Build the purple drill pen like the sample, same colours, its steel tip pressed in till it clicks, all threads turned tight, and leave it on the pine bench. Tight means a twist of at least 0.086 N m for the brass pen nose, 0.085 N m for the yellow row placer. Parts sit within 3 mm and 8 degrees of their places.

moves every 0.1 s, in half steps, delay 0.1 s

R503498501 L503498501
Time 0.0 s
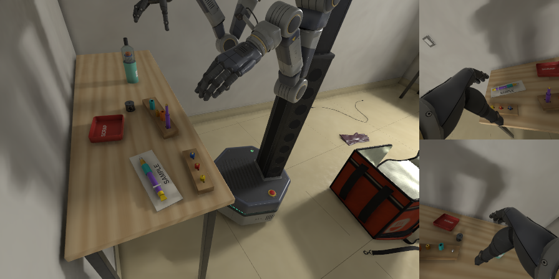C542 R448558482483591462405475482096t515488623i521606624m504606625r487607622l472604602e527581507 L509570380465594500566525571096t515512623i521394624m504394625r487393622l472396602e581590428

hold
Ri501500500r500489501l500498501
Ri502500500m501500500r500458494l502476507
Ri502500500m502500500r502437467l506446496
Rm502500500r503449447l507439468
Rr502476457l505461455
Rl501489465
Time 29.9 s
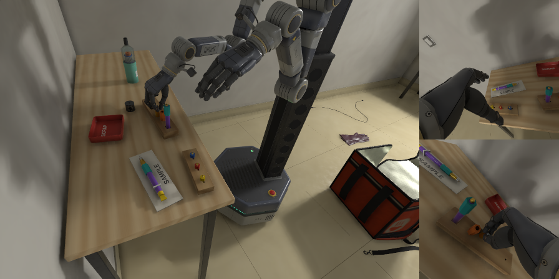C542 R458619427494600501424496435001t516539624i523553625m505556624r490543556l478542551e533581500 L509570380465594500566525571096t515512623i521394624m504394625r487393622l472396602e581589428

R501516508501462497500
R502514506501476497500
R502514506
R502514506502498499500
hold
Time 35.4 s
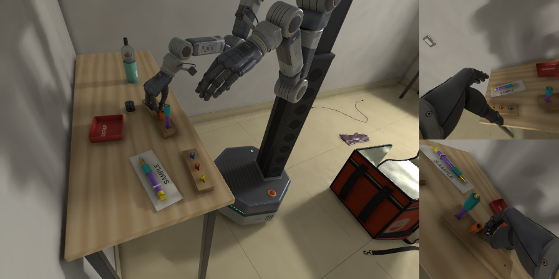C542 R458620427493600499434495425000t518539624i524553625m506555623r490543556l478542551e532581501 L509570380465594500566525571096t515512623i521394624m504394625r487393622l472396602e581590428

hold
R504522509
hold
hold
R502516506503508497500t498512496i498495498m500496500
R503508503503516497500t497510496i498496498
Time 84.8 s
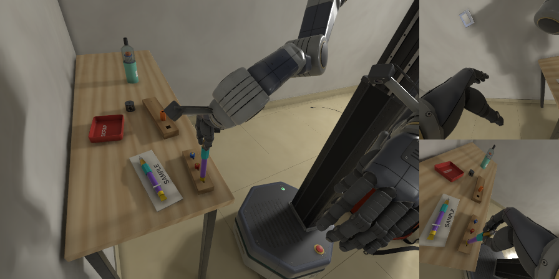C542 R504593351498600504476496597007t515534624i524555625m506559625r490542556l478542551e562546382 L553570294465594498561525575096t515512623i521394624m504394625r487393622l472396602e623590346

R501498502t501513496i499495498m500492497r500501499
Rt501506498i499498499m500496498
R501496502t500499500i500501500m499500500r500499500
R501494502500498500500t500498500i500502500m500502500r500499501
R503494501500488500500t500498500i500503500m500503500
R503494503500476500500t500497500i500504500m500504500
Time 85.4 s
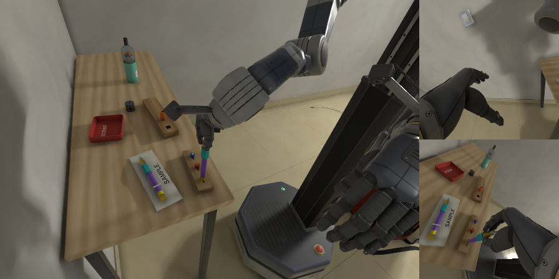C542 R504592351499600503474496597012t515532624i524557625m506561626r490542556l478542551e563547382 L553570294465594498561524575096t515512623i521394624m504394625r487393622l472396602e623590346

R504496505500472500500t500495500i500508500m500505500r500499502l500499501
R502496504500466500500t500497500i500507500r500499506l501498505
R501498502500442500500i500505500l500499504
R502500504500418500500i500503501l501498504
R504500505498404501500r500500502l501498503
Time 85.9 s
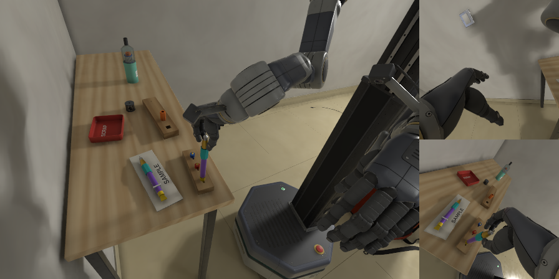C542 R504591351498600503444497583022t514528624i524565625m506566626r490541561l478540555e569557386 L553570294465594498561524575096t515512623i521394624m504394625r487393622l472396602e623590346

R504498505498398501500r500500502l501499504
R502496504501394502500r500500502e526564569
R500496504501394502500r500500502
R500498504500394500500r500500502
R502498504500394500500
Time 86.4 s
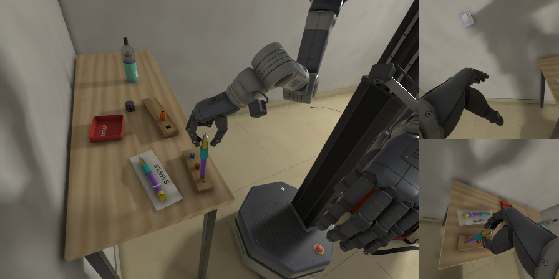C542 R504592351497600500400497491023t514528624i524567626m506566626r490540565l479539559e577579408 L553570294465594498561524575096t515512623i521394624m504394625r487393622l472396602e623590346

R502498504500394500500
R500498504500394500500
R500500504498394501500
R499498503498394501500
R499498503500394500500
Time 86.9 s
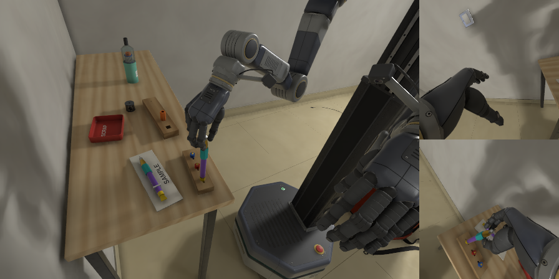C542 R504592351498600497445497417023t514528624i524567626m506566626r490541566l479539559e571581414 L553570294465594498561525575096t515512623i521394624m504394625r487393622l472396602e623590346

R499498503499394498500e424452476
R499498503501394497500
R498498501500394500500
R499498503500396500500
R501498502500402500500
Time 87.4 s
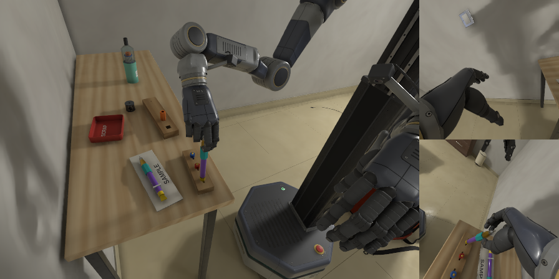C542 R504592351501600497549497413023t514528624i524567626m506566626r490541566l479539559e547563408 L553570294465594498561525575096t515512623i521394624m504394625r487393622l472396602e623589347

R501498502500414500500
R502498504500430500500
R502498506500454500500
hold
R503500503
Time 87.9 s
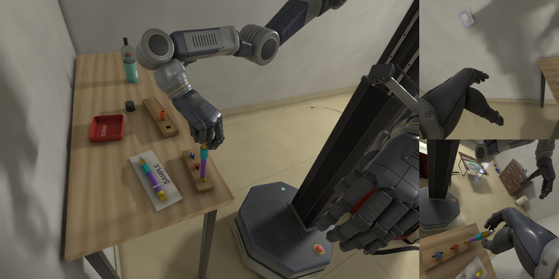C542 R503591351503600499591497458023t514528624i524567626m506566626r490541566l479539559e537546403 L553570294465594498561525575096t515512623i521394624m504394625r487393622l472396602e623589347

hold
hold
hold
R502500499t501504501i500494500m500494500
R499500498
R500500500t500505500i500493499m500494499
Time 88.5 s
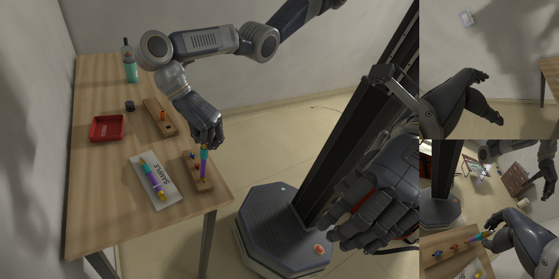C542 R503592351503600499591497459017t515530625i524562626m506562626r490541566l479539559e536544403 L553570294465594498561524575096t515512623i521394624m504394625r487393622l472396602e623589347

Rt500506500i500493500m500494500
Rt500506500i500494500m500495500
R503500503t500500499i499500500m500498500
R503502503500504500500t501507497i499497498m500498498r500500499
R503502503500512500500t501514495i498495497m500496497r500500497l500500498
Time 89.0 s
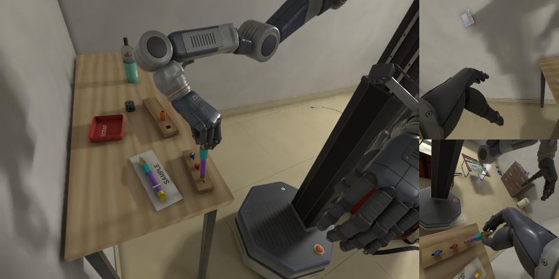C542 R503592351503600499591497458011t515532625i524558626m506558625r490541566l479539559e536545403 L553570294465594498561525575096t515512623i521394624m504394625r487393622l472396602e623589347

R502502504498520501500t502518494i499492497m500494496
R502502504498526501500t502516495r500500497l501500497
R502502504500528500500m499493497r500500497
R503504503500534500500l501501497
R503504503500556500500r500500497
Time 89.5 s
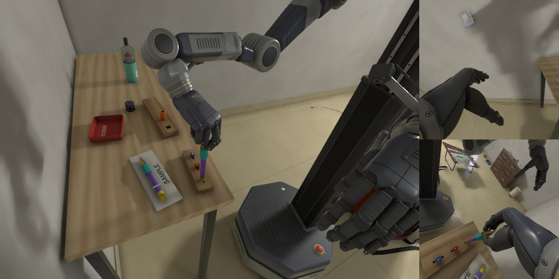C542 R503592351502600497578496437008t514535624i524557625m506558625r490540561l479539556e541555406 L553570294465594498561525575096t515512623i521394624m504394625r487393622l472396602e623589347

R503504503500582500500
R504504505500596500500r500500497l500500498
R504504505500602500500e582574519
R506504504499604498500
R505504502499606498500r499501498l500501498
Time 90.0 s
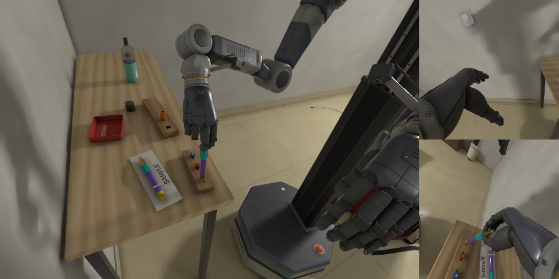C542 R504592351500600496502496400008t514535624i524557625m506558625r491540558l479540553e560575412 L553570294465594498561525575096t515512623i521394624m504394625r487393622l472396602e623590346

R503504501500606500500
R503504501500606500500
R503504501500606500500
R503504501502606499500t503514496m500492497r500502499l500501500
R502504499502606499500e530492468
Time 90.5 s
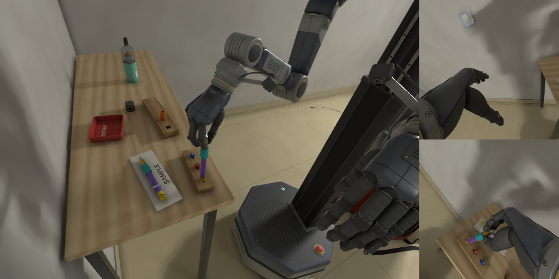C542 R504592351498600498417497444007t514535624i524557625m506558625r490542556l479541551e575581413 L553570294465594498561525575096t515512623i521394624m504394625r487393622l472396602e623590346

R502504499501604502500
R502504499501604502500
R502504499502606499500
R502504499502606499500
R500504500502606499500
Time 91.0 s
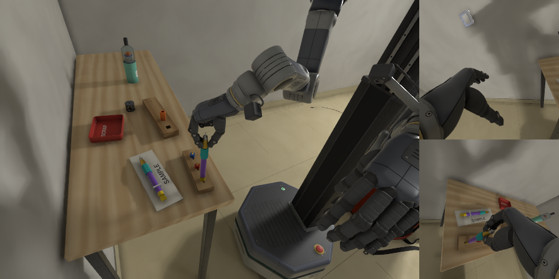C542 R504592351497600500404497529008t515535624i524557625m506558625r490543556l478542551e577575402 L553570294465594498561525575096t515512623i521394624m504394625r487393622l472396602e623589346

R501504502502604499500
R502504504502600499500
R502504504500586500500
R502502504500570500500
R503502503502546499500
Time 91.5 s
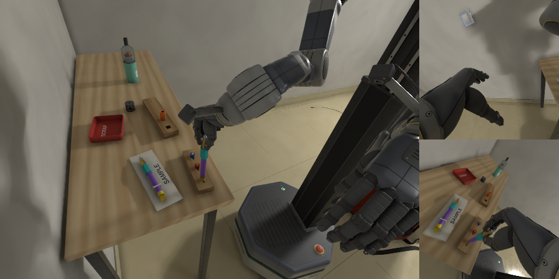C542 R504592351498600503468497595008t515535624i524557625m506558625r490543556l478542551e565549382 L553570294465594498561525575096t515512623i521394624m504394625r487393622l472396602e623589347

hold
hold
R503502503499500498500m500493497
Rt501507498i499496499m500497499
R501500502t500499500i500501500m499500500
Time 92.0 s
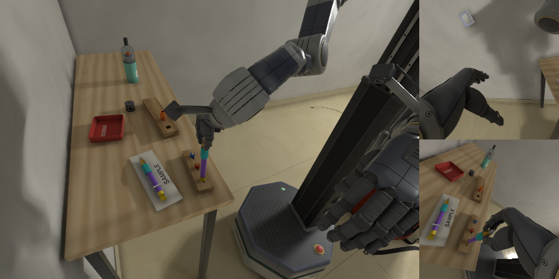C542 R504592351499600503476496597008t515535624i524557625m506558625r490543556l478542551e562545382 L554570294465594498561525575096t515512623i521394624m504394625r487393622l472396602e623589347

R501498502t500498500i500502500m500502500
R502496504500498500500t500497500i500503500m500503500
R503496503500488500500t500497500i500504500m500504500
R503496503500476500500t500495500i500506500m500506500r500498502l500499502
R503496503500470500500r500499504l501498503
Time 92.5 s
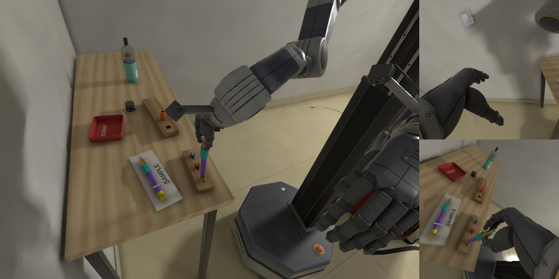C542 R504592351499600503467496594018t514530624i525563625m506563625r490542556l478542552e565549382 L553570294465594498561524575096t515512623i521394624m504394625r487393622l472396602e623589347

R503496503500466500500i499504500r500497505l501497504
R503498501500444500500r500499506l501499505
R502498504500418500500
R503498503498402501500r500501503l500500503e546588561
R502498506498396501500r500500502
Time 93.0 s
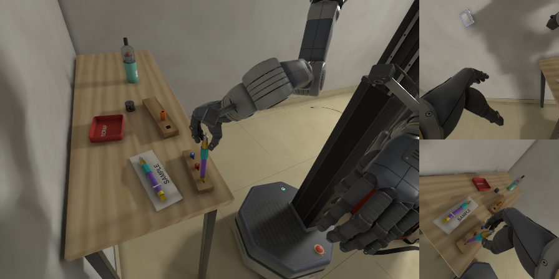C542 R504592351498600502424497565024t515527624i524566625m506566625r490540563l479539557e572562389 L553570294465594498561524575096t515512623i521394624m504394625r487393622l472396602e623589347

R502498506501396502500r500500502l500500502
R502498504501394502500
R500498504500394500500r500500501
R500498504500394500500
R500498504498394501500
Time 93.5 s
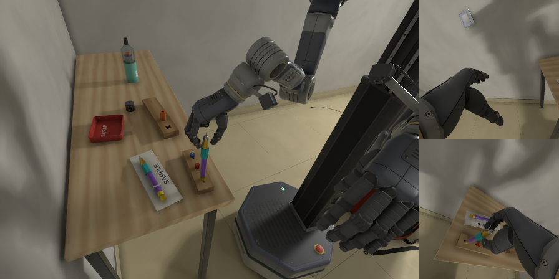C542 R504592351497600499408497462024t515527624i524566625m506566625r490540566l479539560e577580410 L553570294465594498561524575096t515512623i521394624m504394625r487393622l472396602e622590346

R499498503498394501500
R499498503500396500500
R499498503500394500500
R499498503499394498500e435466485
R499498503499394498500
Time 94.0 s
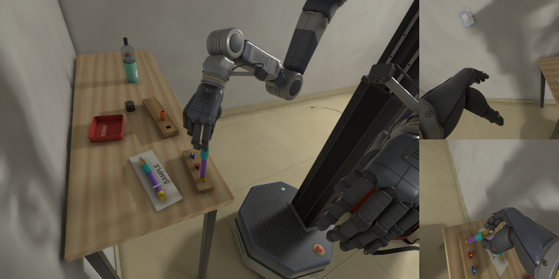C542 R504592351498600497472497404024t515527624i524566625m506566625r490540566l479539560e568579413 L553570294465594498561525575096t515512623i521394624m504394625r487393622l472396602e623590346

R499498503500394500500
R499498503500394500500
R501498502500396500500
R501498502500400500500
R501496502500414500500
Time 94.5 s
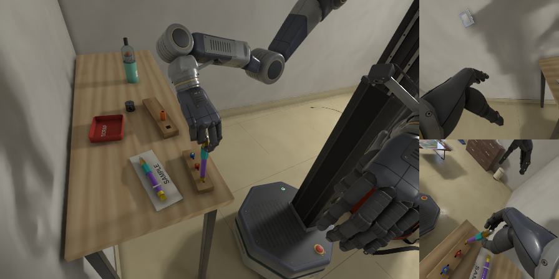C542 R504592351502600498565497424024t515527624i524566625m506566625r490540566l479539560e547563408 L553570294465594498561525575096t515512623i521394624m504394625r487393622l472396602e623589347

R501498502500430500500
R503500503500456500500
R503498503500482500500
hold
hold
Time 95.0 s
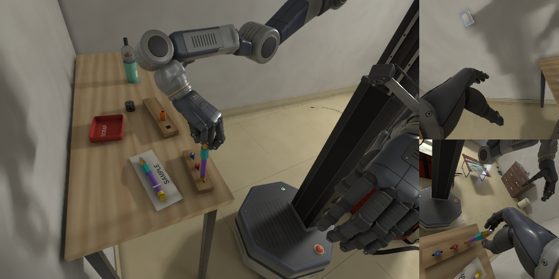C542 R504591351503600499592497460024t515527624i524566625m506566625r490540566l479539560e537545403 L553570294465594498561524575096t515512623i521394624m504394625r487393622l472396602e623589347

hold
hold
R503502501t500505500i500495500m500496500
hold
R503500501i500495500m500496500
R501500502t500504500i500495500m500496500
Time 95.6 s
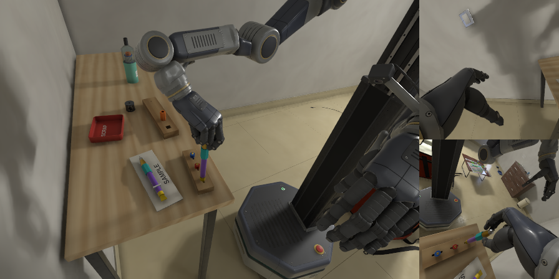C542 R504592351503600499591497460016t515531624i524562625m506563625r490540566l479539560e537545403 L553570294465594498561524575096t515512623i521394624m504394625r487393622l472396602e623589347

Rt500504500i500495500m500496500
Rt500504500i500495500m500496500
R503502503500506500500t500499500i500500499m500495500
R503502503500512500500t501502499i500498499m501500500
R502502504500520500500t501509498i499495499m500498499r500500499l500500499
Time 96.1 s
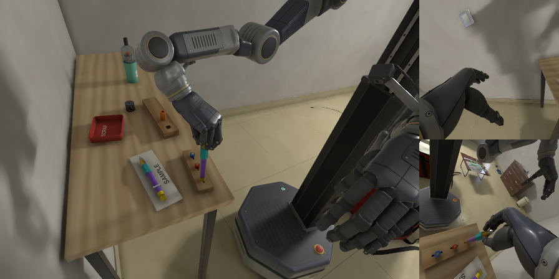C542 R504592351503600499590497456011t514532625i524559625m506558626r490540566l479539560e537547404 L553570294465594498561524575096t515512623i521394624m504394625r487393622l472396602e623589347

R502502504498526501500t502515496i499493499m500497498r500500497l501500497
R503502503498528501500t502513496
R503504503500532500500t503513496i498492497m500495497r500500497
R503504503499556498500t503513496m500494497r500500497l501500498
R503504503500582500500t503515495i498491496l500500498e562578517
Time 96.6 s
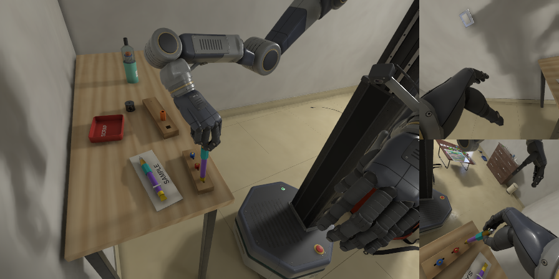C542 R504593351502600497569497428008t514535624i524558626m506558625r490540562l479539556e543559408 L553570294465594498561524575096t515512623i521394624m504394625r487393622l472396602e623589347

R504502505500596500500r500500497l500500498
R504502505500602500500r500500497l500500498
R503502503500606500500t504515495l500501498
R503502503500606500500
R503502501500606500500r500501498l500501498
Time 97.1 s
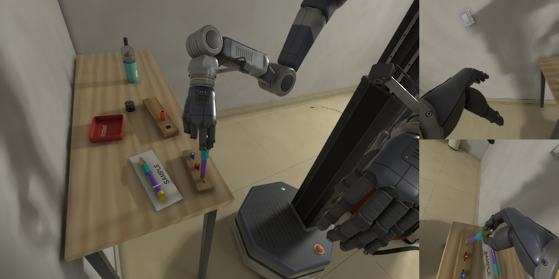C542 R504593351499600497482497402007t514535624i525558625m506558625r490540558l479540553e564578413 L553570294465594498561524575096t515512623i521394624m504394625r487393622l472396602e623589346

R503502501500606500500
R503502501500604500500e556516498
R502502499498604501500r499501499l500501499
R504502498501606502500
R502502499501606502500
